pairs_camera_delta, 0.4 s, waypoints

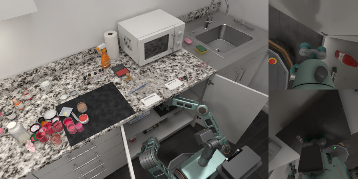R 291 165 1719, 1 56 83, 98 -19 12, 0. L 54 566 1524, -27 73 63, -47 -67 58, 40. Camera 1921, -5 -69 -72

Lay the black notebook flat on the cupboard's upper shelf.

R: position x=-1 y=-1 z=+0 rotation rx=+0.7 ry=+0.0 rz=+0.1 | L: position x=+0 y=+0 z=-1
